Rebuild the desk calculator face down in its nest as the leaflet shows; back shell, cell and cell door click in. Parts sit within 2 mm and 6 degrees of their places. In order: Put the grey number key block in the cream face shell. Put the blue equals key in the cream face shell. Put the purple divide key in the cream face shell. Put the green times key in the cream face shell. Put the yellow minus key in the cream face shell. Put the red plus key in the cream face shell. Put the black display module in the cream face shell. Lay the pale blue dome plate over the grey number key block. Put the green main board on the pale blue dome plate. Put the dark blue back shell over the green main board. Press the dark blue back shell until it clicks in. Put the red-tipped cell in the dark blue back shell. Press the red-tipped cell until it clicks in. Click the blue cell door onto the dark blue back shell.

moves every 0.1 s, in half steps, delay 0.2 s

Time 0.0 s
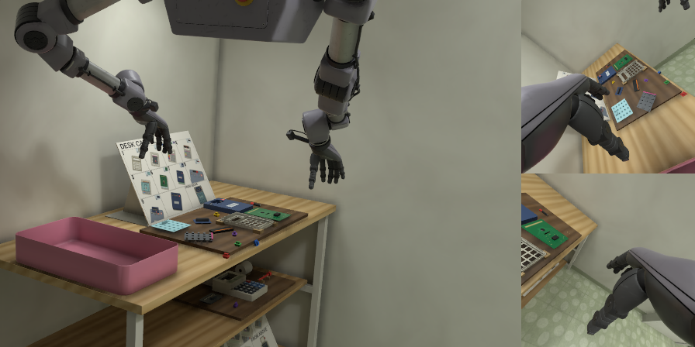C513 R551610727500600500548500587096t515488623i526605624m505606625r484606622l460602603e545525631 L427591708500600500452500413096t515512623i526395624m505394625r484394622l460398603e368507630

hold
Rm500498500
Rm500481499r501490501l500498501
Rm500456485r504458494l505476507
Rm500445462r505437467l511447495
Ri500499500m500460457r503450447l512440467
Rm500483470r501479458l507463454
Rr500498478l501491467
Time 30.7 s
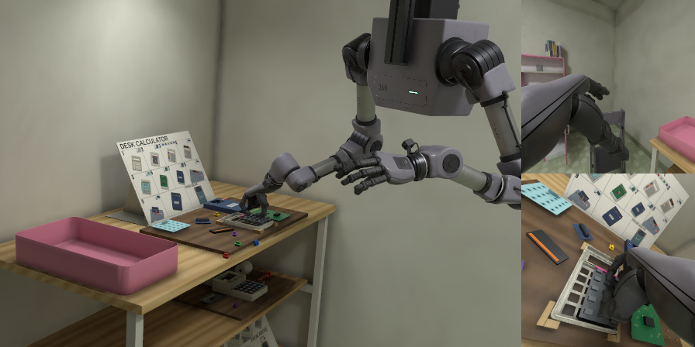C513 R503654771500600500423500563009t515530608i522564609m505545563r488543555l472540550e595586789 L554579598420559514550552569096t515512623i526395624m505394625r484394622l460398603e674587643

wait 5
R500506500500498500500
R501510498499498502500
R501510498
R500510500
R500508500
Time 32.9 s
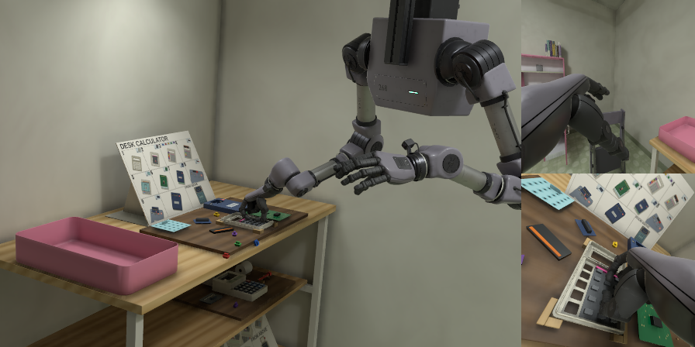C513 R503658771499600499422500563009t515530608i522564610m505545563r488543555l472540550e595587788 L554579598420559514550552569096t515512623i526395624m505394625r484394622l460398603e674587643

R500478494506494500500
R503474484511484499500i500499500m500499504r500498504l500498504
R506478468520472499500i500499500m500499507r500499505l500499504
R508488457530460496500t500499500m500499507r500500506l500499505
R509496447535452496500m500500506r500499506l500499505
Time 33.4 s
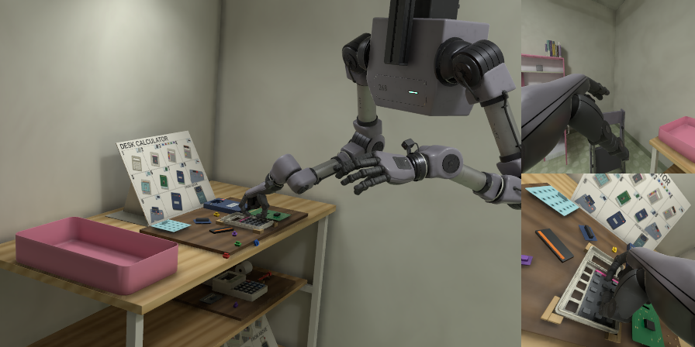C513 R504653768499600507415495553009t515529608i522564609m505544567r488541559l473539553e598587785 L554579598420559514550552569096t515512623i526395624m505394625r484394622l460398603e674587643

R510500443538448496500m500500504
R512504444538448496500r500499504l500499503
R512504444538446499500
R513504445537448503500m500500501
R516504445537446506500
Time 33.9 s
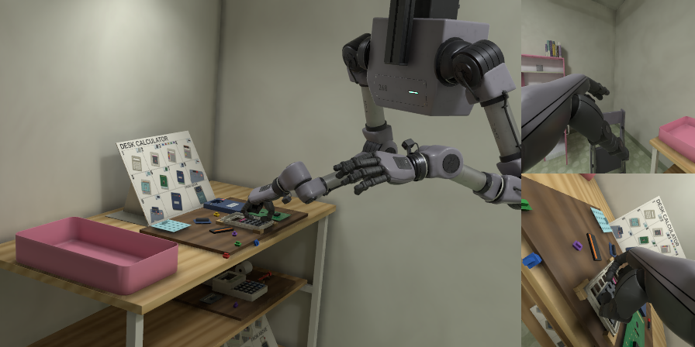C513 R506652755492592539401488507010t515529608i522564609m505543573r489540566l473538559e606591768 L554579598420559514550552569096t515512623i526395624m505394625r484394622l460398603e674587643

R516504445536446510500
R515504449534448516500
R516506451530448521500
R518506452529446522500
R518508455527446524500
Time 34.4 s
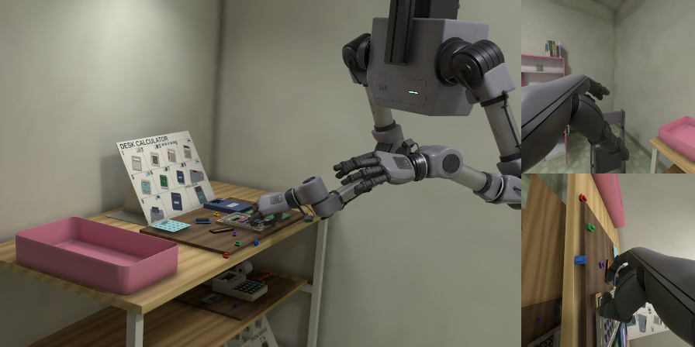C513 R509652741459572556411483457010t515529608i522564609m505543574r489541566l473537559e613589763 L554579598420559514550552569096t515512623i526395624m505394625r484394622l460398603e674587643

R517508456526446525500
R514512459524450524500
R513514466520456520500
R507514477514468515500
R504518490508482507500
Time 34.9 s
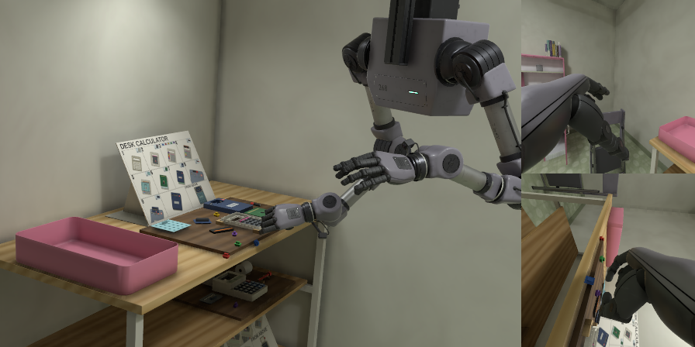C513 R512653729423546544443484419010t515529608i522564609m505543574r489541566l473537559e612587771 L554579598420559514550552569096t515512623i526395624m505394625r484394622l460398603e674587643

R500516497502492501500
hold
hold
hold
hold
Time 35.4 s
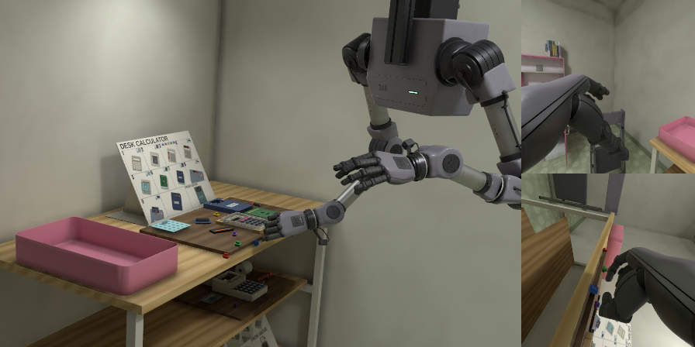C513 R512656727418543539451485414010t515529608i522564609m505543574r489541566l473537559e609588773 L554579598420559514550552569096t515512623i526395624m505394625r484394622l460398603e674587643

R500502500
hold
R500500500
hold
R497502500t501503500i500497500
R493510499499502502500t500501500i500499500
R486518501500502503500t501504499i500496498m500500499r500500499l500500499
R480524501500504503500t500501500i500498500m500501500r500499500l500500501
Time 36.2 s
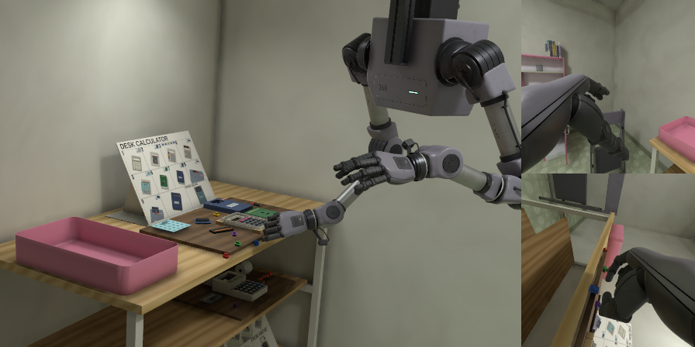C513 R511657727418542539451485414007t516530608i522562609m505543574r489541566l473537559e608588773 L554579598420559514550552569096t515512623i526395624m505394625r484394622l460398603e674587643

R478524504t500499500i500499500m500501500l500500501
R480516504t500503499i500497499m500500499r500500499l500500499
R488508505t500501501i500499501m500499500r500501500l500500499
R495504503t500502500i500499500
Rt501505498i500495498m500500498r500500498l500500499
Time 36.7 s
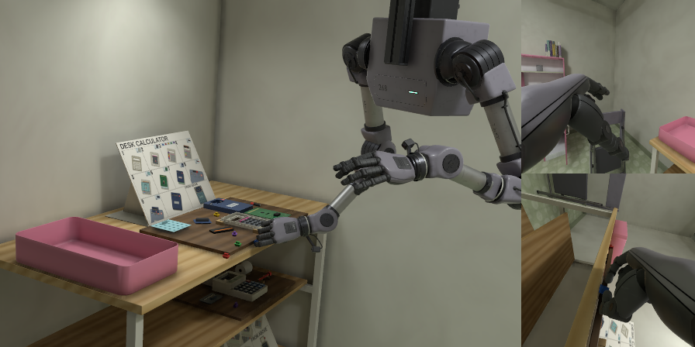C513 R506662728418541541450484415003t516533607i522558608m505544573r489540565l473537559e602591771 L554579598420559514550552569096t515512623i526395624m505394625r484394622l460398603e674587643

Rt500501500i500501500m500500501r500499500l500500501
Rm500500501
Rt499498502
Ri500501501
Rt500502500i500497500
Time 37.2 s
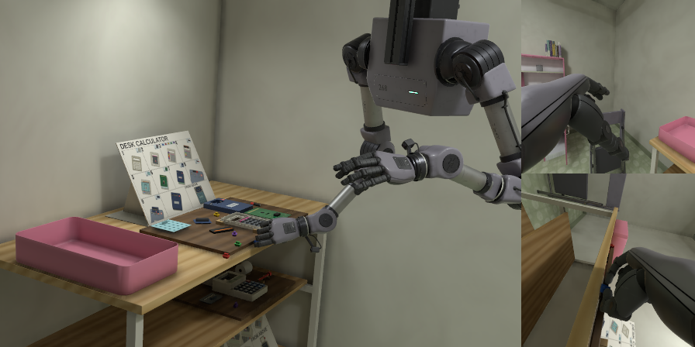C513 R506662728419541541449484415002t516534608i522559609m505543574r489540566l473537560e602591771 L554579598420559514550552569096t515512623i526395624m505394625r484394622l460398603e674587643

Rt500505500i500495500
Rt500505500
Rt500504500i500495500
Rt500503500i500495500
Rt500499500i500499500
Rt501502498i500498498m500500499l500500499
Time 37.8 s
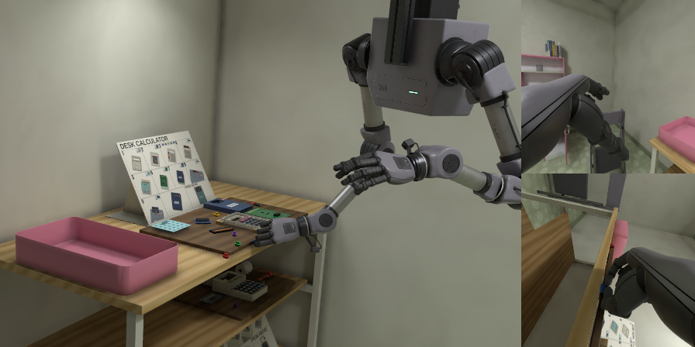C513 R506662728419541541449484415000t516539609i521554610m505543574r489540566l473537560e602591771 L554579598420559514550552569096t515512623i526395624m505394625r484394622l460398603e674587643

Rt501505496i500495496m500500497r500500497l500500497
Rt501507496i499494496
Rm500500497r500500497l500500497
R503498500t501508497i499493496m500500497r500500497l500500498
R508494497m500500497l500500498
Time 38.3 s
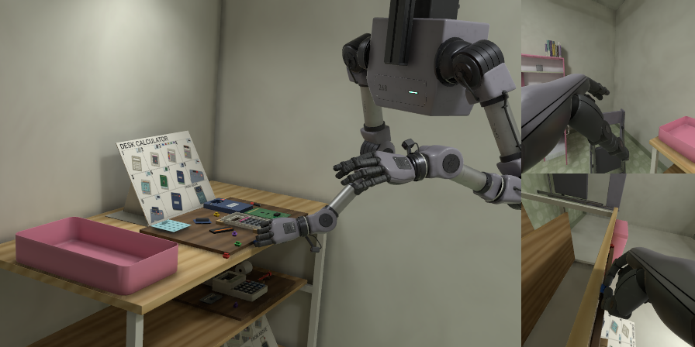C513 R506662728419541541449484415000t515538608i521554610m505543571r489540563l473537557e602591771 L554579598420559514550552569096t515512623i526395624m505394625r484394622l460398603e674587643

R512482495m500500497r500500497l500500498
R508462497m500500497r500501497l500501498
R496448505497510495500
R483450520493530483500t501507496m500500497r500501498l500501498
R477460530485546474500
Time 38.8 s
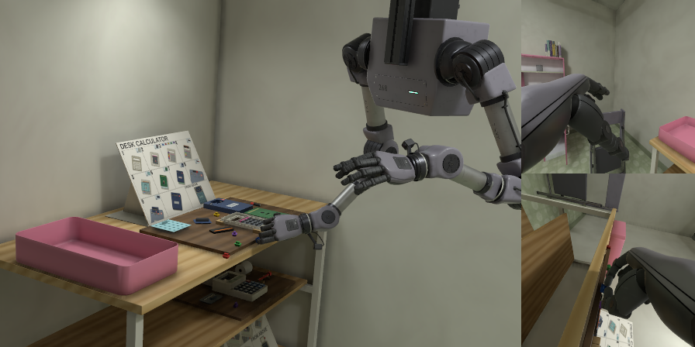C513 R508656728419542541449484416000t515539609i521554610m505543567r489540558l473538554e607589772 L554579598420559514550552569096t515512623i526395624m505394625r484394622l460398603e674587643

R477478533482552469500
R480490535481554467500m500501498r500501499l500501499
R481496534478556470500
R485498532477556472500
R490498533473558474500
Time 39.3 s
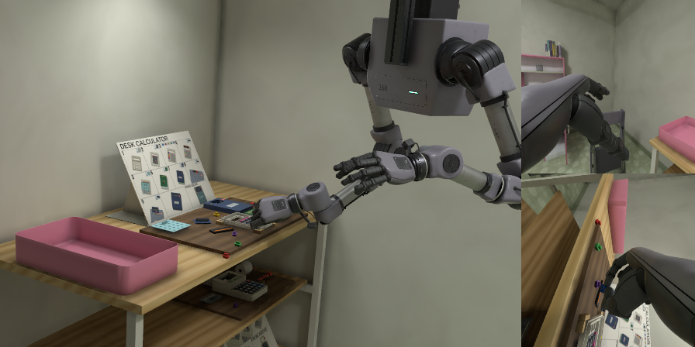C513 R503650738458568560414491450000t515539609i521554610m505544563r488542556l472539551e610591758 L554579598420559514550552569096t515512623i526395624m505394625r484394622l460398603e674587643

R495496530470558477500
R501496530470556479500
R504496530468556482500
R508498531465558485500
R509498529464558490500
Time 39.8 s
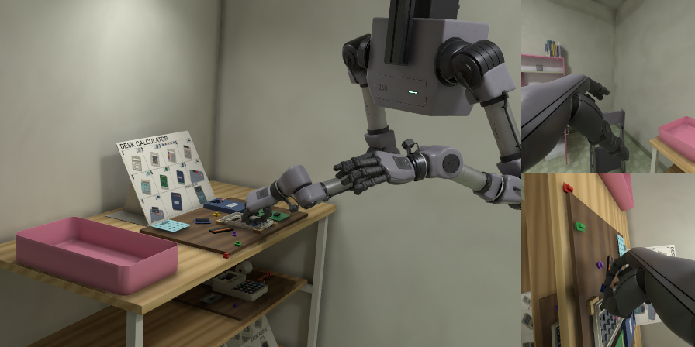C513 R504650745498587550400502493000t515539608i521554610m505544563r488542556l472540551e601594755 L554579598420559514550552569096t515512623i526395624m505394625r484394622l460398603e674587643

R509498532463558494500
R507498535463556497500
R504498538463556500500
R503500537465554504500
R502504531470546504500
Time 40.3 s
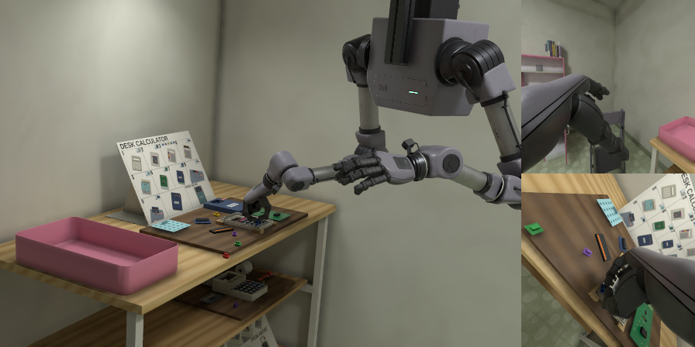C513 R507650751520597512409514540000t515539608i521554610m505544563r488542556l472540551e594593770 L554579598420559514550552569096t515512623i526395624m505394625r484394622l460398603e674587643

R502510523478532504500
R499516513487518502500
R500518506496508502500
R500514500
R500510500
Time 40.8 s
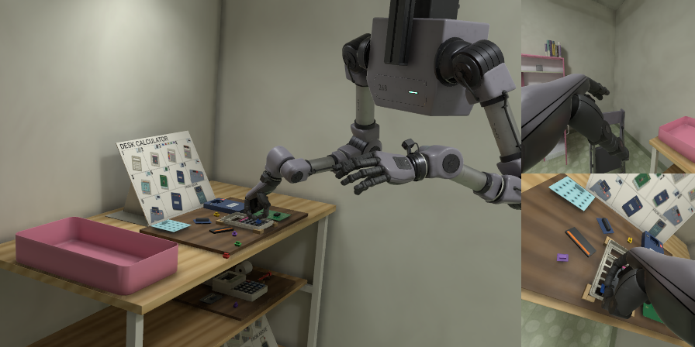C513 R507653757517598486425522562000t515539609i521554610m505544563r488542556l472540551e593590781 L554579598420559514550552569096t515512623i526395624m505394625r484394622l460398603e674587643

hold
R500502500
hold
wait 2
R498504499
R498506499
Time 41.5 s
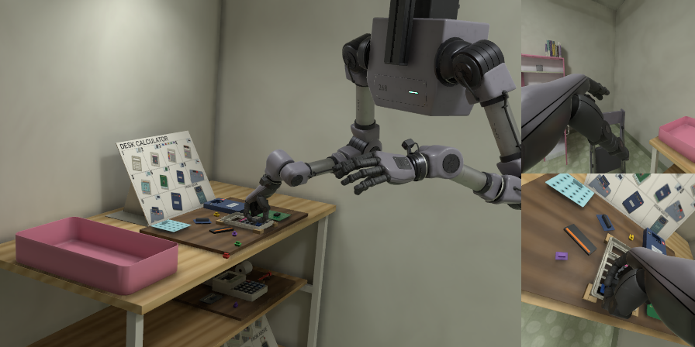C513 R507655757516598486425522562000t515539609i521554610m505544563r488542556l472540551e593590781 L554579598420559514550552569096t515512623i526395624m505394625r484394622l460398603e674587643

R500506497
R500506500
R500506500
R500506500
R500506500t503507497i500492495m500501500r500501499l500501499
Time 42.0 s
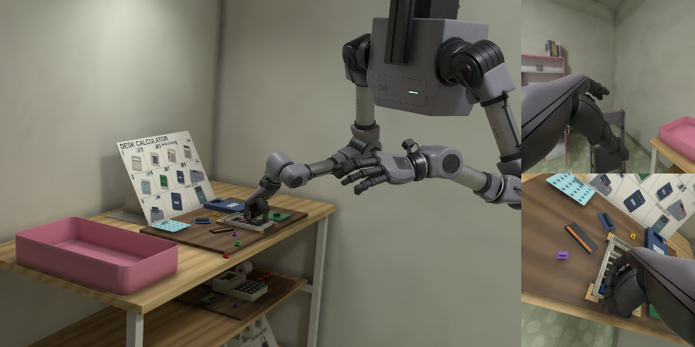C513 R507656756516598486425522562000t515539609i521554610m505544563r488542556l472540551e593591780 L554579598420559514550552569096t515512623i526395624m505394625r484394622l460398603e674587643

R500506500
hold
R500502500
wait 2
Rt501504498i499496497
Rt500499500i500499500
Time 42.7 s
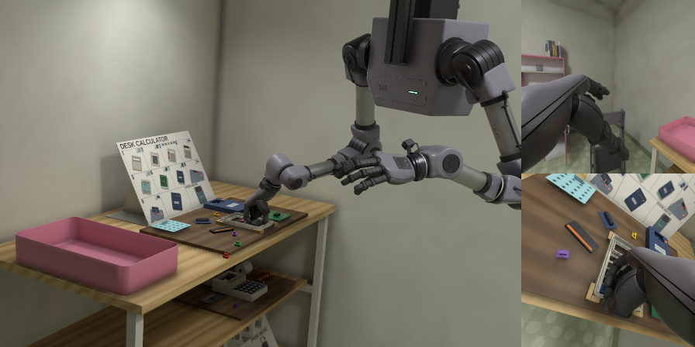C513 R507657756516598486425522562000t515538609i521554610m505545563r488543555l472541550e593591779 L554579598420559514550552569096t515512623i526395624m505394625r484394622l460398603e674587643

Ri500501500
Rt500499500
Rt500498500i500502500
Ri500502500
Rt500494500i500505500
Rt500494500
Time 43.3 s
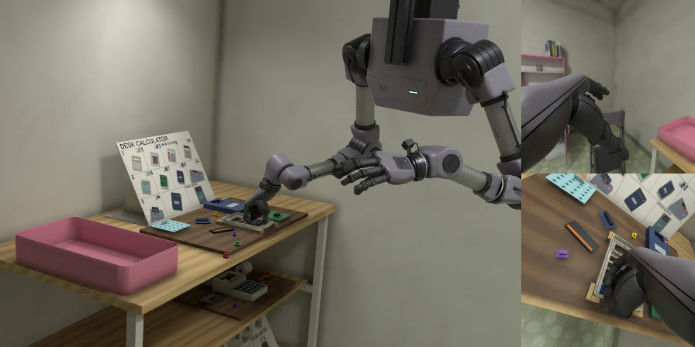C513 R507658756516598486425522562000t515537608i522555610m505545563r488543555l472541550e593591779 L554579598420559514550552569096t515512623i526395624m505394625r484394622l460398603e674587643

Rt500494501
hold
R500496500t500497501
R500488500
R494480495502496501500t500500501m500499502r500499502l500499501
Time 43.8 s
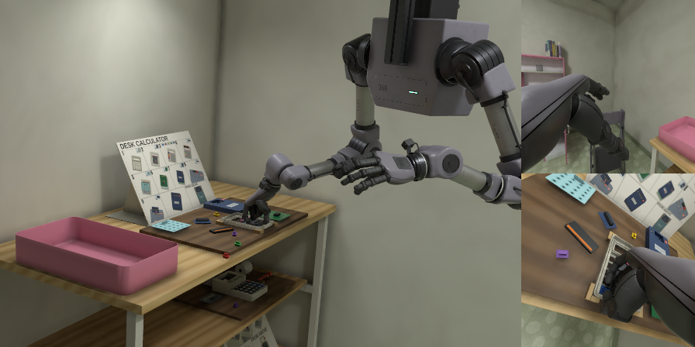C513 R507657756516598486425522562006t515532608i522560610m505545563r488543555l472541550e593591780 L554579598420559514550552569096t515512623i526395624m505394625r484394622l460398603e674587643

R482474484503486505500t500503500m500499505r500499505l501498505
R464476469506472511500m500500506r500498507l501497505
R447484454508458518500t500502499m500500506r500498506l501498505
R441492449510454519500m500500505r500499505l500499504
R446496453510458519500m500499505l500500504
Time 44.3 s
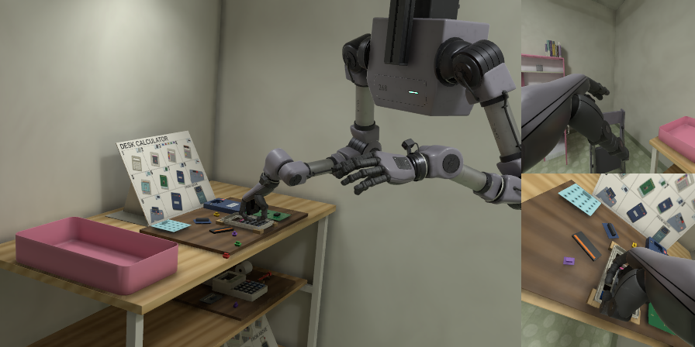C513 R502652752513599491416515551005t515533609i522560610m505545568r489541561l473538555e591592775 L554579598420559514550552569096t515512623i526395624m505394625r484394622l460398603e674587643

R459498465507466517500r500500502
R473498476504476511500
R486500488500488506500r500500501
R494502495500496503500
hold
